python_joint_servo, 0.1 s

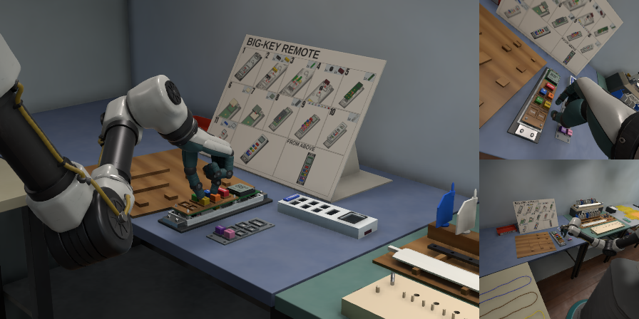R joints 16 23 98 -6 -83 47, 498 -436 66, 4 -3 -100, 68 -73 5, 6, tips 16 32 125, 16 62 126, 7 44 74, -10 40 66, -22 39 59. Torso joints 331. Base. Camera -866 -582 582, 95 6 -32, 6 -100 -1
arm.servo_j([0.274, 0.401, 1.703, -0.102, -1.441, 0.818])
arm.gripper.move(0.006)
arm.move_thumb(0.016, 0.032, 0.125)
arm.move_index(0.016, 0.062, 0.126)
arm.move_middle(0.007, 0.044, 0.074)
arm.move_ring(-0.010, 0.040, 0.066)
arm.move_little(-0.022, 0.039, 0.059)
torso.move(0.331)
base.move(0.000, 0.000, 0.000)

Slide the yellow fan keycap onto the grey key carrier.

arm.servo_j([0.318, 0.355, 1.643, -0.145, -1.418, 0.799])
arm.move_thumb(0.015, 0.032, 0.125)
arm.move_index(0.016, 0.063, 0.126)
arm.move_ring(-0.010, 0.040, 0.065)
arm.move_little(-0.021, 0.039, 0.059)
